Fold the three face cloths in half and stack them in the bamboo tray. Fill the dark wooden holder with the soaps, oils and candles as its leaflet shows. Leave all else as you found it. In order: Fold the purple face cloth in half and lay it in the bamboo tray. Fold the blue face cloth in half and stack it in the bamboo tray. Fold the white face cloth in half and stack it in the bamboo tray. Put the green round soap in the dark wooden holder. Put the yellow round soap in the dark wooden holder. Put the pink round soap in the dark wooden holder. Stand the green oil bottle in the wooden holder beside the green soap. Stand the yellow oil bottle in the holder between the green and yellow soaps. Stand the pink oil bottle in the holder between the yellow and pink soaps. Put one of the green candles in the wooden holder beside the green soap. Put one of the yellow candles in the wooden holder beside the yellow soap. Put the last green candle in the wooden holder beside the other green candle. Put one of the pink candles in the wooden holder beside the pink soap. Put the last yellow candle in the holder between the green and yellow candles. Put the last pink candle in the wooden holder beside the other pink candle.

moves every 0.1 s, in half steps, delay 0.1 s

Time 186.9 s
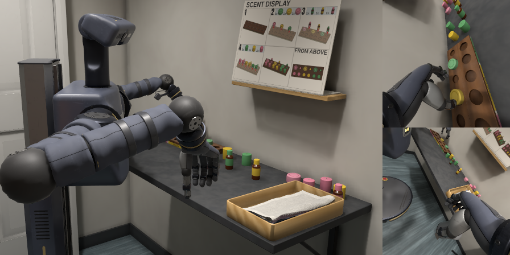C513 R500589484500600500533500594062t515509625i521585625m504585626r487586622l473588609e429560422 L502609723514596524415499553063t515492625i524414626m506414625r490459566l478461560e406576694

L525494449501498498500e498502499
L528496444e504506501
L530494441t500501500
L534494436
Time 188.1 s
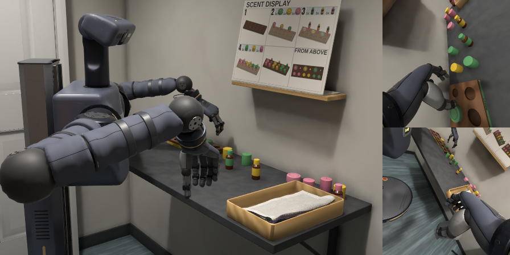C513 R500589484500600500533500594062t515509625i521585625m504585626r487586622l473588609e429560422 L524606681515596525414500550064t515493625i524414626m506414625r490459566l478461560e420568698

L543498440
L543500440
L544500443
L548500440
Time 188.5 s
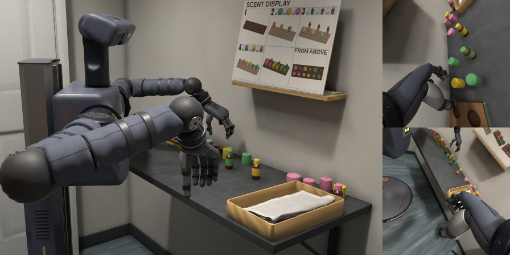C513 R500589484500600500533500594062t515509625i521585625m504585626r487586622l473588609e429560422 L533606668515596525414500550064t515493625i524414626m506414625r490459566l478461560e433564699

L550500437e569470494
L551500435
L554498435
L553502432
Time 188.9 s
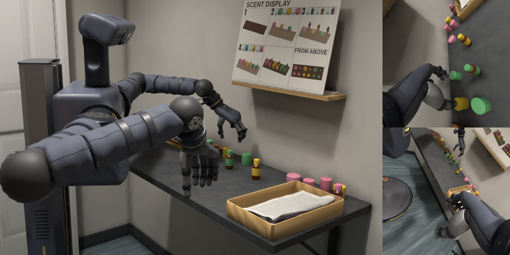C513 R500589484500600500533500594062t515509625i521585625m504585626r487586622l473588609e429560422 L544606654515596525414500550064t515493625i524414626m506414625r490459566l478461560e449557697

L555502433
L554502435
L554504435
L553502437e572480464
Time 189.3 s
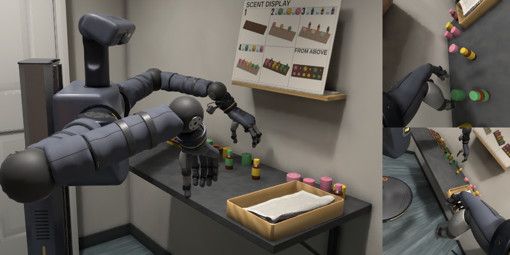C513 R500589484500600500533500594062t515509625i521585625m504585626r487586622l473588609e429560422 L556606639514596525414500550064t515493625i524414626m506414625r490459566l478461560e467553690

L552502438
L550502440
L548504443
L545504448
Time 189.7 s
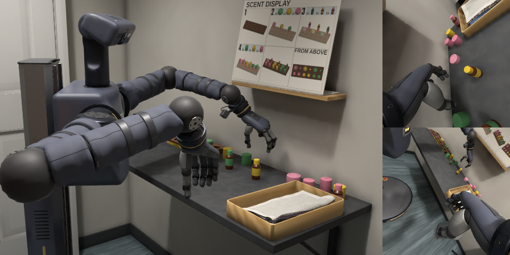C513 R500589484500600500533500594062t515509625i521585625m504585626r487586622l473588609e429560422 L567607626514596525414500550064t515493625i524414626m506414625r490459566l478461560e482550681

L543504452
L539502456e545494458
L536504461e539494461
L534506465
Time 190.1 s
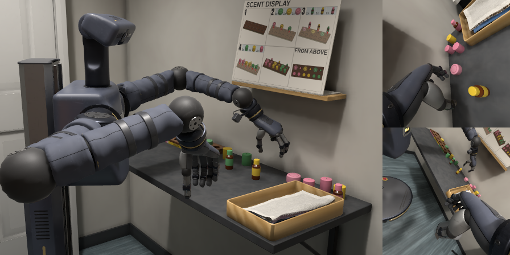C513 R500589484500600500533500594062t515509625i521585625m504585626r487586622l473588609e429560422 L575608617514596525414500550064t515493625i524414626m506414625r490459566l478461560e489550674

L533510469
L535512470500502500500
L535514473
L536518476501502498500
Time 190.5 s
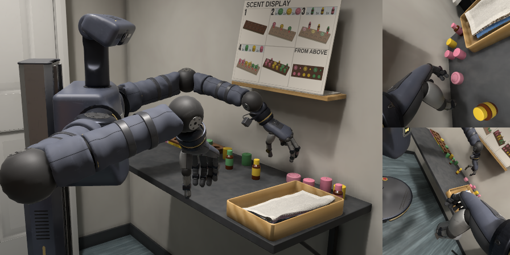C513 R500589484500600500533500594062t515509625i521585625m504585626r487586622l473588609e429561422 L583611609514596525414499551064t515493625i524414626m506414625r490459566l478461560e498551664

L533518479501504498500
L531520482
L526520486498502499500
L518520491
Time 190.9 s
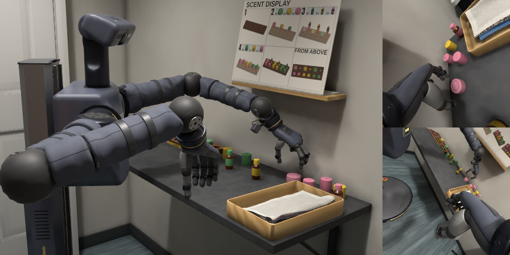C513 R500589484500600500533500594062t515509625i521585625m504585626r487586622l473588609e429561422 L589614605515596525415499553064t515493625i524414626m506414625r490459566l478461560e502554659

L512520496
L507518500
L504518501
L502520501e502502497
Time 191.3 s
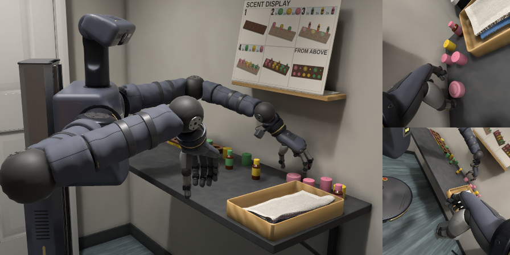C513 R500589484500600500533500594062t515509625i521585625m504585626r487586622l473588609e429561422 L592619604515596525415500553064t515493625i524414626m506414625r490459566l478461560e504557657

L501520503
L501518503
L502518501
L502516501
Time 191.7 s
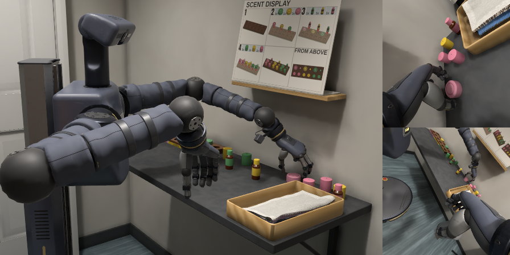C513 R500589484500600500533500594062t515509625i521585625m504585626r487586622l473588609e429560422 L592623605516596525415500553064t515493625i524414626m506414625r490459566l478461560e505559656

L502516501
L502512501
L500508500
hold
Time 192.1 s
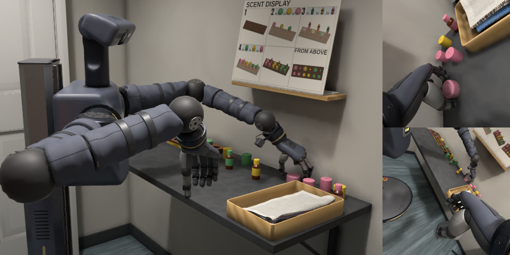C513 R500589484500600500533500594062t515509625i521585625m504585626r487586622l473588609e429560422 L593626605516596525415500553064t515493625i524414626m506414625r490459566l478461560e505560656

hold
Lt500497500i500503500m500503500
Lt500498500i499500500m500502500
Lt500493500i499502500m500504500r500500498l501499498
Lt499500500i500499500m500501500r500501500l501500500
Lt500495500i500502500m500503500r500500499l501500499
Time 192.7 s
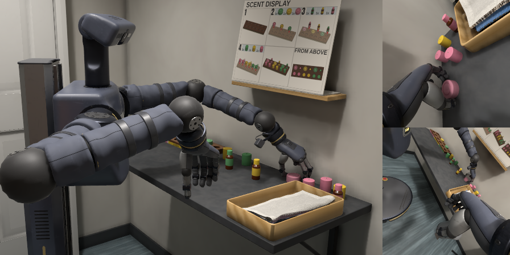C513 R500589484500600500533500594062t515509625i521585625m504585626r487586622l473588609e429560422 L593626605516596525415500553056t515488625i523416626m506418625r490460565l479461559e505560656

Lt500501500m500499500r500500501l500500501
Lt500497500i500500499m500502500
Lt500493499i500502499m500505499r500500498l500500499
Lt500497500i500504500m500504500r500500501l501500500
Li500505500
Lt500498500i500502500m500501500r500500501l500500501
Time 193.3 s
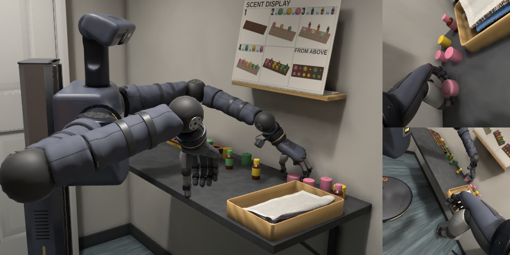C513 R500589484500600500533500594062t515509625i521585625m504585626r487586622l473588609e429560422 L593626605516596525415500553049t515484625i523420625m506422625r490460566l479461559e505560656

Lt500492499i500503500m500504499r500500498l500500499
Lt501487498i500505500m500506499r500500497l500500497
Lt499500500i501500500m500500501r500500501l500500501
Lt500497500i500502500m500503500r500500501l500500501
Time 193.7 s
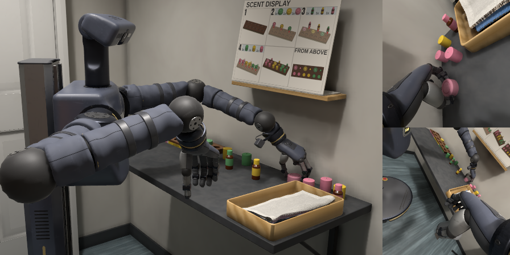C513 R500589484500600500533500594062t515509625i521585625m504585626r487586622l473588609e429560422 L593626605516596525415500553044t515481624i524422625m506423626r490460566l479461559e505560656

Lt500491499i500504500m500506499r500499498l500499499
Lt501487498i499506500m500507498r500500497l501500497
Li499505499m500507498r500500497l501499497
Lt501485497i499507499m500509498r500500497l501499498
Ll500500498
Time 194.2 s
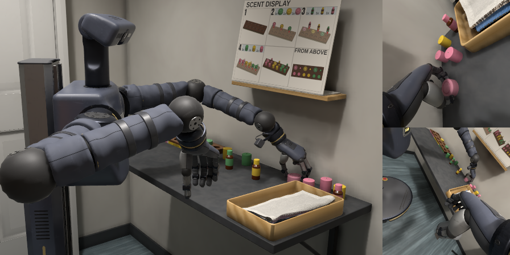C513 R500589484500600500533500594062t515509625i521585625m504585626r487586622l473588609e429560422 L593626605516596525415500553041t515480624i523423625m506424625r490459561l479460555e505560656

Lr500500497l500500498
Lr500500497l500500498
hold
Lt500486497r500499497l500499498
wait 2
Lr499499499l500499499
L499500502
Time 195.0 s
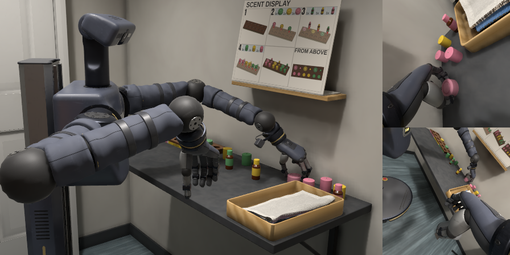C513 R500589484500600500533500594062t515509625i521585625m504585626r487586622l473588609e429560422 L592626605516596525415500553041t515480624i523423625m506424625r490458556l478458551e505560656

hold
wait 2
L498494499
L498490499
L498484499
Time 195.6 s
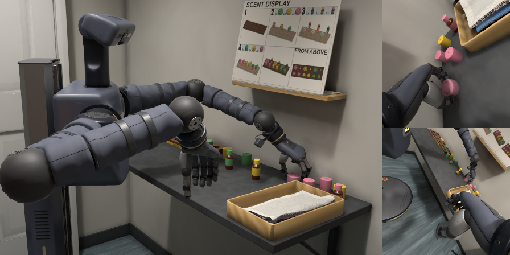C513 R500589484500600500533500594062t515509625i521585625m504585626r487586622l473588609e429560422 L592625605516596525415500553041t515480624i523423625m506424625r490458556l478458551e505560656

L497480501
L498476499
L498476499
L497476498
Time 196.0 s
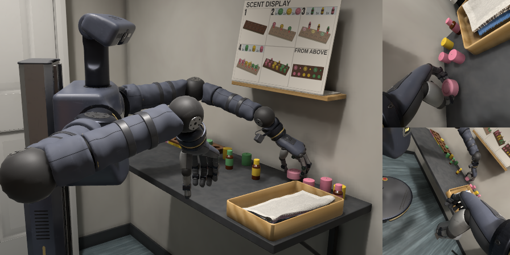C513 R500589484500600500533500594062t515509625i521585625m504585626r487586622l473588609e429560422 L592621605516596525415500553041t515480624i523423625m506424625r490458556l478458551e504558656

L496474499
L486466503
L476460508e484474520
L462456517500498500500e474466531
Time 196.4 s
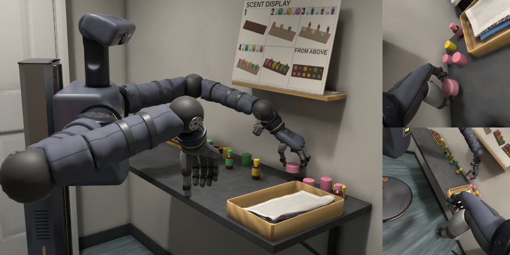C513 R500589484500600500533500594062t515509625i521585625m504585626r487586622l473588609e429560422 L589614605516596525415500553041t515480624i523423625m506424625r490458556l478458551e502554659

L450454527500496500500
L446460533500496500500
L450470538501496503500
L455484542
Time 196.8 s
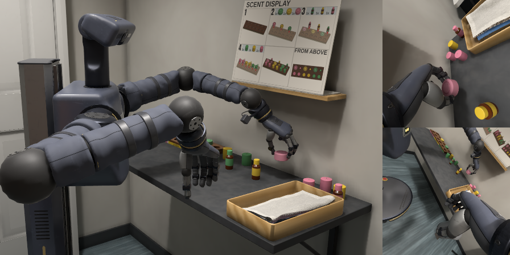C513 R500589484500600500533500594062t515509625i521585625m504585626r487586622l473588609e429560422 L578605612515596525414500550041t515480624i524423625m506424625r490458556l478458551e494549669

L459494542500498500500
L459496547500498500500
L457496548
L457498548499498502500e453500538
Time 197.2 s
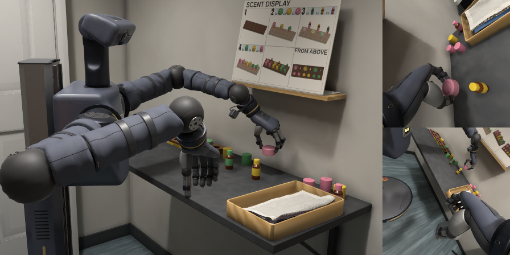C513 R500589484500600500533500594062t515509625i521585625m504585626r487586622l473588609e429560422 L569604622515596525413500549041t515480624i524423625m506424625r490458556l478458551e484549679

L456498550e448500537
L457498553500498500500e445508538
L456498555e445512535
L455498556502498501500e442508533
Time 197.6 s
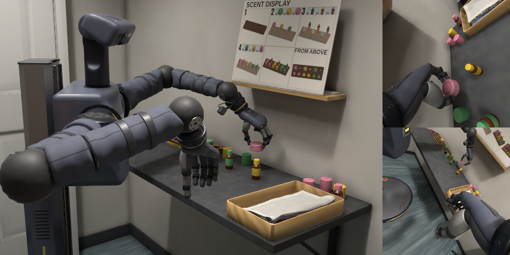C513 R500589484500600500533500594062t515509625i521585625m504585626r487586622l473588609e429560422 L561604633515596525412501548041t515480624i524423625m506424625r490458556l478458551e475550685

L455500556
L455498556
L455498556
L455498556
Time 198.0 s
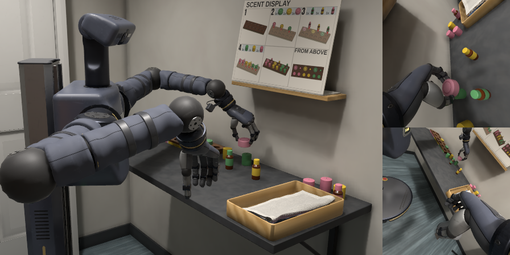C513 R500589484500600500533500594062t515509625i521585625m504585626r487586622l473588609e429560422 L550604647514595526412500548041t515480624i524423625m506424625r490458556l478458551e458554694

L455500556499498502500
L456500557
L455500556500500500500
L454502558
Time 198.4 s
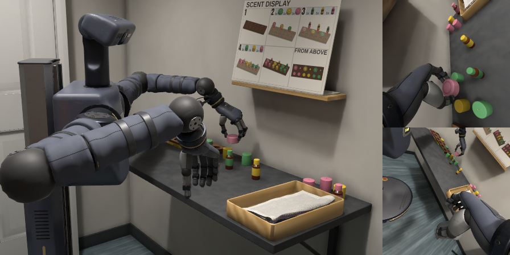C513 R500589484500600500533500594062t515509625i521585625m504585626r487586622l473588609e429560422 L540604659514596526412500547041t515480624i524423625m506424625r490458556l478458551e443559698

L452502560
L453502562
L453502562
L452504564
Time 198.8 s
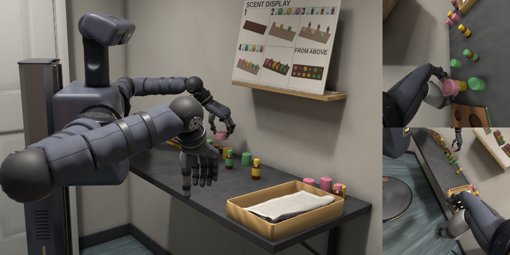C513 R500589484500600500533500594062t515509625i521585625m504585626r487586622l473588609e429560422 L530604673514596526412500547041t515480624i524423625m506424625r490458556l478458551e428565699

L452504564
L452504564e445532489
L452504564
L453506562
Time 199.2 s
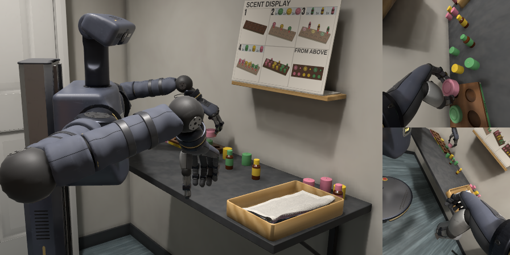C513 R500589484500600500533500594062t515509625i521585625m504585626r487586622l473588609e429560422 L520605687514596526412501547041t515480624i524423625m506424625r490458556l478458551e415572697

L453506565
L455506563
L456504562
L456506562e475520488
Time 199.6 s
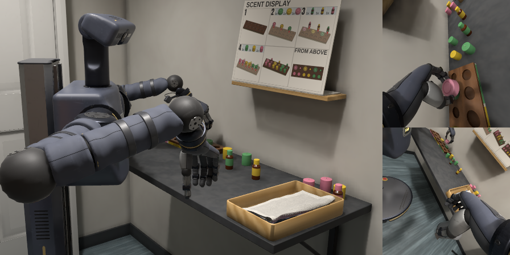C513 R500589484500600500533500594062t515509625i521585625m504585626r487586622l473588609e429560422 L511606700514596526412500547041t515480624i524423625m506424625r490458556l478458551e408575695

L458506561e481520489
L461506558
L462506556
L464504557
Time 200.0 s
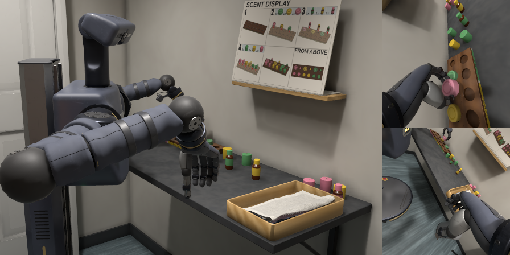C513 R500589484500600500533500594062t515509625i521585625m504585626r487586622l473588609e429560422 L502608713514596526412500547041t515480624i524423625m506424625r490458556l478458551e403578692

L466504554
L466506554
L467506555e503510499
L468506558
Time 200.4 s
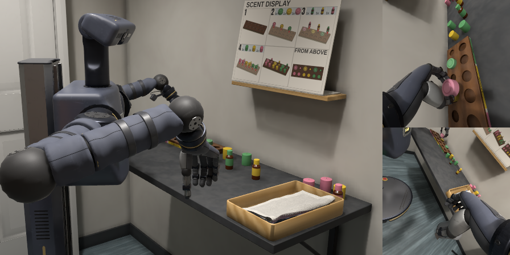C513 R500589484500600500533500594062t515509625i521585625m504585626r487586622l473588609e429560422 L495609725514596526412500547041t515480624i524423625m506424625r490458556l478458551e401579691

L468506561
L470506562
L471506560
L472506559
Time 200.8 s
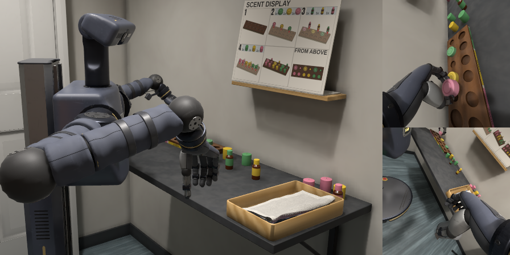C513 R500589484500600500533500594062t515509625i521585625m504585626r487586622l473588609e429560422 L487611740514596525412500547041t515480624i524423625m506424625r490458556l478458551e403579692

L473506557i500507499m499509497r500499499
L476506554
L479506549
L484508542
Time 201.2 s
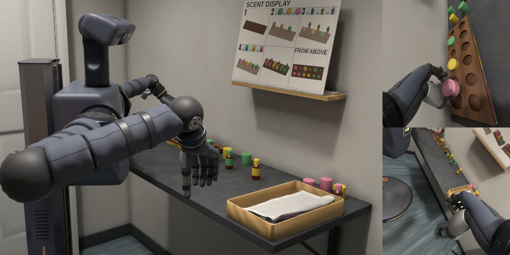C513 R500589484500600500533500594062t515509625i521585625m504585626r487586622l473588609e429560422 L482612752514596525412501547040t515480624i524424625m505425625r490457556l478458551e408577694

L488508535
L494508527
L499508519
L504510512
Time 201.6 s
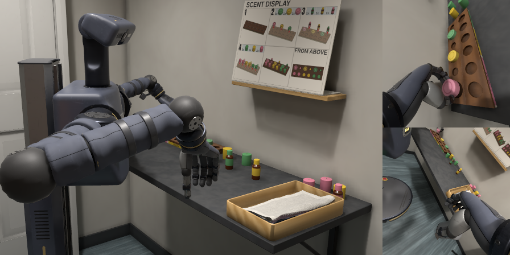C513 R500589484500600500533500594062t515509625i521585625m504585626r487586622l473588609e429560422 L481614758514596525412500547040t515480624i524424625m505425625r490457556l478458551e411575696

L504510508
L504512505
L505514503
L506512502
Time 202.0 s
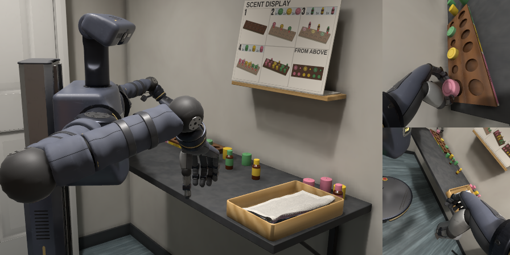C513 R500589484500600500533500594062t515509625i521585625m504585626r487586622l473588609e429560422 L482617760514596526412500547040t515480624i524424625m505425625r490457556l478458551e414574696

L504508501
L502504501
hold
hold
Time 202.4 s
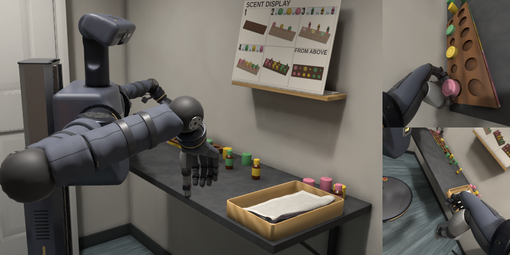C513 R500589484500600500533500594062t515509625i521585625m504585626r487586622l473588609e429560422 L483618760514596526412500547040t515480624i524424625m505425625r490457556l478458551e415574697

hold
L500500500499500502500
L501500498496500502500
L503500499494500501500
L503498499494500501500
